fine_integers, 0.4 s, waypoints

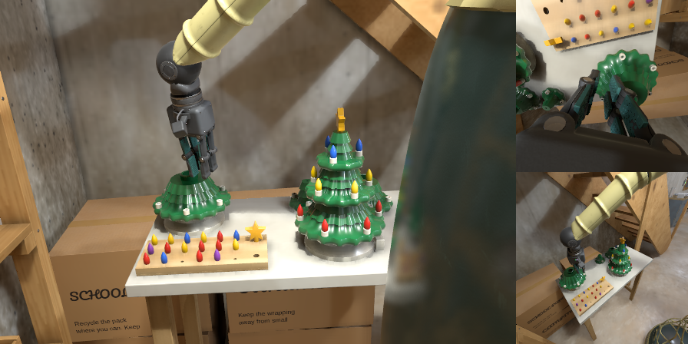R 865 21 172, 12 -14 -98, 80 60 1, 19. Base. Camera -21 276 504, 85 -37 -36, -42 -91 -6
86482,2088,17234,13210,26543,-1075,1930,0,0,0

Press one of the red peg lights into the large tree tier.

80418,1339,9819,9564,26655,-1536,1932,-2,2,-4
